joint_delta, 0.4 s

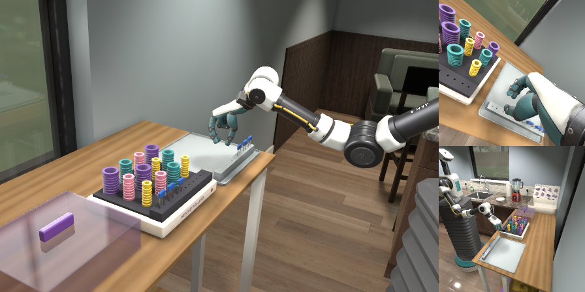R joints 33 26 81 14 -79 16, 577 -452 134, 0 1 -100, 93 -37 0, 20, tips 15 29 124, 23 64 125, 7 64 125, -10 41 66, -21 39 60. Torso joints 459. Base. Camera 492 659 601, 8 -91 -40, -99 -11 7

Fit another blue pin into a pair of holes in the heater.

R456625450640580455499t500500500i500500500m500500500r500500500l500500500
